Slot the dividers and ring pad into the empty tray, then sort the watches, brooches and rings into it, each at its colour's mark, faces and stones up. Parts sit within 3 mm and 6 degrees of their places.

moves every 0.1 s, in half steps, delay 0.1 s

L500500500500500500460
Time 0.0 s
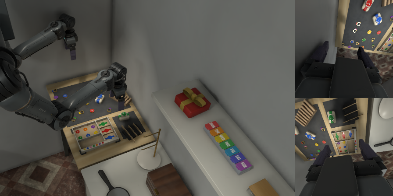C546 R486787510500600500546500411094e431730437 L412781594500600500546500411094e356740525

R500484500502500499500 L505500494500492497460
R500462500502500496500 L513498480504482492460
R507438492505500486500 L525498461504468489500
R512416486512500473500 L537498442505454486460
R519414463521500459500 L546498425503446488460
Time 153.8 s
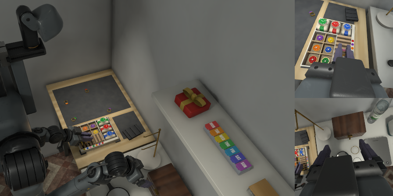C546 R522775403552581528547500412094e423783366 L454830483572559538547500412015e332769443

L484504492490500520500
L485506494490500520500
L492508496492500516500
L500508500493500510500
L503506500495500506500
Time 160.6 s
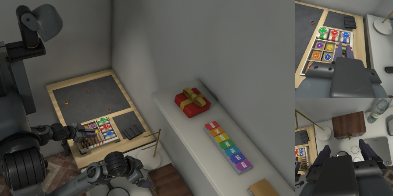C546 R522775403552581528547500412094e423783366 L460825486575553540547500411014e334772447

L500500500
hold
L499506498
L497514500
L497518500
L497518500
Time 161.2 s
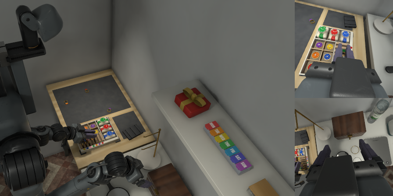C546 R522775403552581528547500412094e423783366 L460827486575553539546500411014e334772447

L497514500
L499510498
L500506500
L499506498
L496506498498500504500
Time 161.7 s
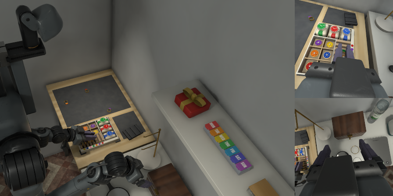C546 R522775403552581528547500412094e423783366 L459830486575553539546500411014e335772447

L491504494494500512500
L485502494490500517500
L483502490490500520500
L481504492490500520500
L484506492490500520500
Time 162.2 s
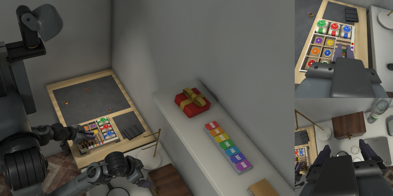C546 R522775403552581528547500412094e423783366 L458830485570562536546500411015e335772446

L489506496490500517500
L499506498492500513500
L503506500494500509500
L503506500498500507500
L501506502500500503510
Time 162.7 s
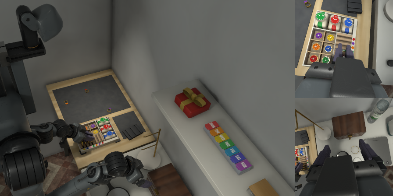C546 R522775403552581528547500412094e423783366 L456831484560573531546500411014e339773444

L501502502500500500507
L501500502
hold
hold
hold
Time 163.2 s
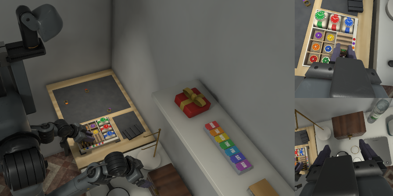C546 R522775403552581528547500412094e423783366 L456832484559574531546500411021e339773444

hold
hold
hold
hold
hold
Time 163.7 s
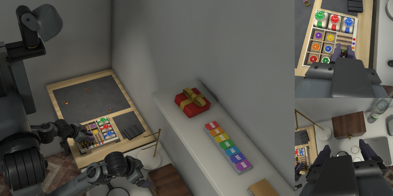C546 R522775403552581528547500412094e423783366 L456832484559574531546500411021e339773444

hold
hold
hold
L492488496
L486478495500500503500
L483482500494500509500
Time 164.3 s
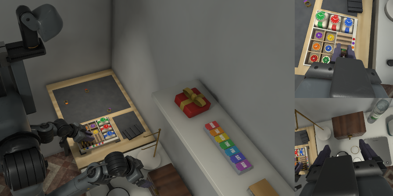C546 R522775403552581528547500412094e423783366 L455829484559575531546500411021e338773444

L482492513490500517505
L475500534488504527500
L464502552487508535500
L448504574491522544500
L434504592493538548500
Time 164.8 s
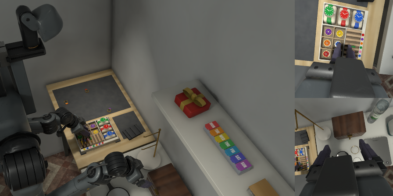C546 R522775403552581528547500412094e423783366 L446829494538591519538504408026e343777452

L429502601497550545500
L429504599497558542500
L431504597497564535500e569520518
L432502599496566531500e561518531
L437502595495568524500e556514538
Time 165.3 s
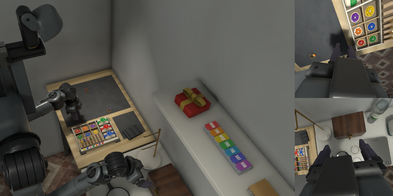C546 R522775403552581528547500412094e423783366 L429830519511599504488506401026e356781453

L440504593498570517500e549510541
L447504585500570510500
L452506579501570504500
L461508565501562502500
L472512549501552502500
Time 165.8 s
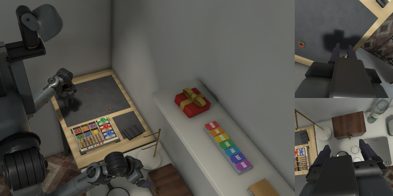C546 R522775403552581528547500412094e423783366 L414831543501600499429500429026e370783462

L481518532501538502500
L489522518501524502500
L496514508502512499500
hold
L502500499500500500500
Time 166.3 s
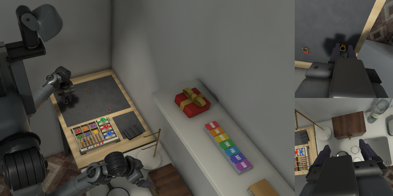C546 R522775403552581528547500412094e423783366 L410835549500600500413500450026e373784467

hold
L500504500
L500514500500496500500
L501526502500494500500
L501530502
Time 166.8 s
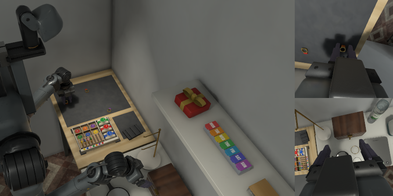C546 R522775403552581528547500412094e423783366 L410837549500600500414500448026e373784467

L500530500
L499522498
L500514500500500500485
hold
hold
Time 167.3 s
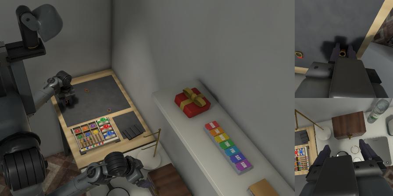C546 R522775403552581528547500412094e423783366 L410843549500600500415500448026e372784468

L500500500
hold
L500490500
L502478499500498500496
L502462499
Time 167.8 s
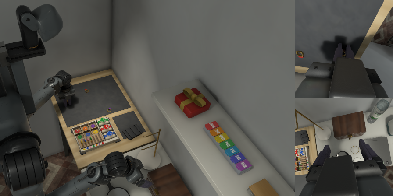C546 R522775403552581528547500412094e423783366 L410842549500600500415500448014e372784468

L504450495500492503500
L514444479498474507500
L527446460497454510500
L541458441497438510500
L550472427499430508500
